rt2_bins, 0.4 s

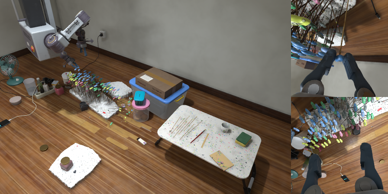R 311 -5 492, 0 0 -100, 0 -100 0, 72. L 336 272 223, 46 -53 -71, 73 68 -4, 13. Base. Camera -386 -1649 1306, 52 61 -60, 77 -64 2

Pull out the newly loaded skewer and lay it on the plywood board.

0 128 128 128 128 128 128 0 127 132 182 128 128 128 224 128 128 128
